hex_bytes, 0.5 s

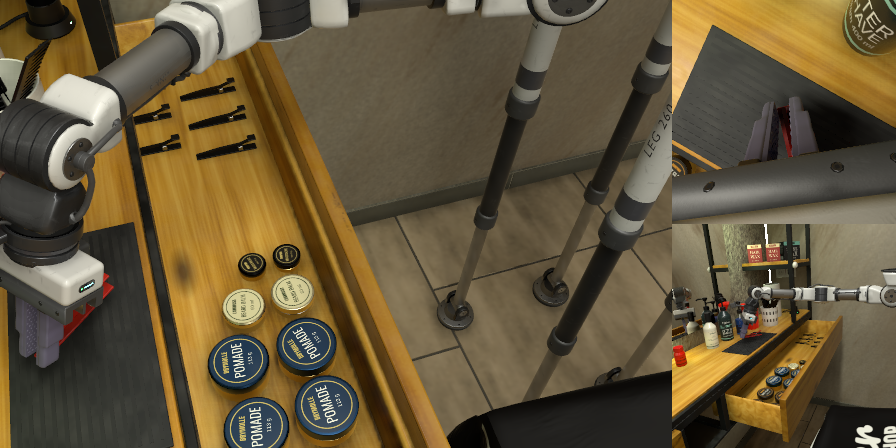R -286 603 339, -21 92 -34, -86 -1 51, 13. Camera 827, 1 77 64, 100 -2 0

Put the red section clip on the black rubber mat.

78D80090A800800800FFC
